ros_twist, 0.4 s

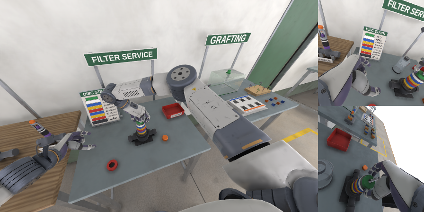R 558 -65 184, 0 0 -100, -35 -94 1, 49, tips 15 15 124, 24 79 125, 6 79 126, -10 40 66, -21 39 60. L 509 188 190, 25 -72 -64, -94 -33 0, 50, tips 15 -2 124, 15 -92 125, 6 -43 74, -10 -40 66, -22 -39 59. Base. Camera 130 -29 649, 71 -26 -65, -34 -94 0

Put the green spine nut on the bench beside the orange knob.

right_twist: {linear: {x: 0.000, y: 0.002, z: 0.000}, angular: {x: 0.02, y: -0.01, z: 0.13}}
right_gripper: {position: 0.039}
right_thumb: {thumb_x: 0.000, thumb_y: 0.011, thumb_z: -0.001}
right_index: {index_x: 0.000, index_y: -0.009, index_z: -0.001}
right_middle: {middle_x: 0.000, middle_y: -0.009, middle_z: 0.000}
right_ring: {ring_x: 0.000, ring_y: 0.000, ring_z: 0.000}
right_little: {little_x: 0.000, little_y: 0.000, little_z: 0.000}
left_twist: {linear: {x: 0.000, y: 0.000, z: 0.000}, angular: {x: 0.00, y: 0.00, z: 0.00}}
left_gripper: {position: 0.050}
left_thumb: {thumb_x: 0.000, thumb_y: 0.000, thumb_z: 0.000}
left_index: {index_x: 0.000, index_y: 0.000, index_z: 0.000}
left_middle: {middle_x: 0.000, middle_y: 0.000, middle_z: 0.000}
left_ring: {ring_x: 0.000, ring_y: 0.000, ring_z: 0.000}
left_little: {little_x: 0.000, little_y: 0.000, little_z: 0.000}
cmd_vel: {linear: {x: 0.000, y: 0.000}, angular: {z: 0.000}}
